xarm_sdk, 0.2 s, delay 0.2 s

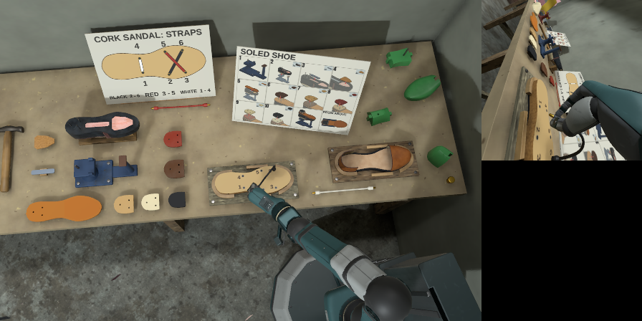R 226 -487 88, -12 -56 -82, 66 -66 36, 1, tips 17 35 124, 16 57 126, 6 46 62. Base. Camera 382 -213 1482, -10 -26 -96, -94 33 0
arm.set_servo_cartesian([226.0, -486.7, 87.7, 156.4, 27.0, 33.6])
arm.set_gripper_position(10)
arm.move_thumb(17.2, 35.0, 123.8)
arm.move_index(15.9, 56.7, 125.5)
arm.move_middle(6.4, 45.6, 62.3)
base.move(0.0, 0.0, 0.0)

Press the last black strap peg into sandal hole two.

arm.set_servo_cartesian([219.3, -484.1, 76.8, 165.5, 40.3, 47.2])
arm.set_gripper_position(0)
arm.move_thumb(19.2, 50.1, 118.5)
arm.move_index(18.3, 40.6, 119.3)
arm.move_middle(6.3, 45.6, 62.5)
